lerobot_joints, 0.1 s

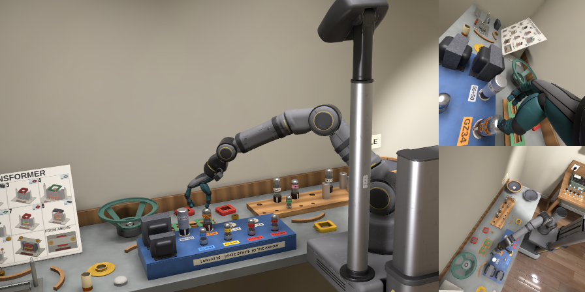R joints -39 34 17 82 -16 29 9, 402 451 146, 0 -1 -100, 60 80 -1, 39, tips 12 14 103, 18 65 105, 3 65 105. Torso joints 531. Base. Camera -1118 843 793, 92 -29 -28, -31 -95 -5
{"j1.pos": -38.5, "j2.pos": 33.7, "j3.pos": 17.4, "j4.pos": 82.5, "j5.pos": -16.1, "j6.pos": 29.3, "j7.pos": 8.6, "grip.pos": 48, "thumb_x.pos": 11.7, "thumb_y.pos": 13.5, "thumb_z.pos": 103.3, "index_x.pos": 17.9, "index_y.pos": 64.8, "index_z.pos": 105.5, "middle_x.pos": 3.4, "middle_y.pos": 64.7, "middle_z.pos": 105.4, "t1.pos": 530.5, "forward.pos": 0.0, "left.pos": 0.0, "turn_left.pos": 0.0}

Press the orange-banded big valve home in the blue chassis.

{"j1.pos": -38.4, "j2.pos": 33.0, "j3.pos": 17.0, "j4.pos": 84.3, "j5.pos": -16.3, "j6.pos": 27.4, "j7.pos": 8.9, "grip.pos": 61, "thumb_x.pos": 13.7, "thumb_y.pos": 7.5, "thumb_z.pos": 105.3, "index_x.pos": 17.9, "index_y.pos": 71.3, "index_z.pos": 105.5, "middle_x.pos": 3.4, "middle_y.pos": 71.2, "middle_z.pos": 105.4, "t1.pos": 528.9, "forward.pos": -0.1, "left.pos": 0.1, "turn_left.pos": 0.0}
